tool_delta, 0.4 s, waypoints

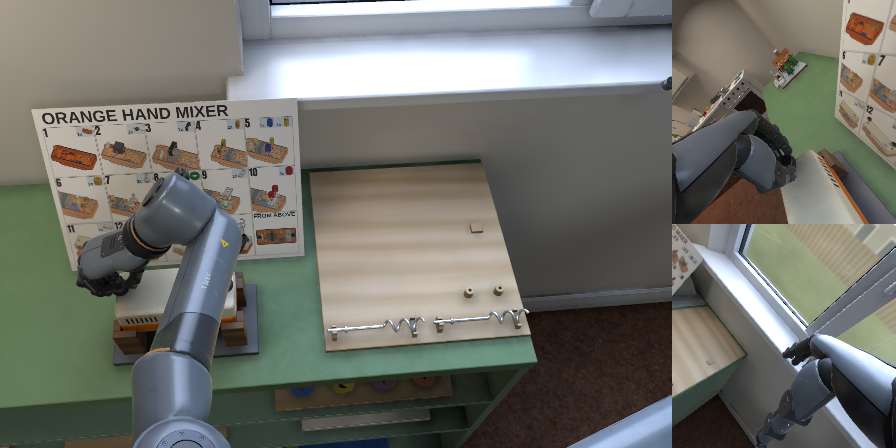R 521 606 579, 0 100 0, -40 0 92, 96, tips 17 -13 122, 29 106 123, 6 107 125, -18 107 121. L -295 841 423, -5 99 -10, 99 6 10, 16, tips 17 -31 123, 25 -63 124, 6 -64 124, -14 -43 56. Camera 1011, 3 84 53, 100 -4 0

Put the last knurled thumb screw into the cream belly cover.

Rt500500500i500500500 L500500505500500500485t502484495i499510497m500508497r500500500
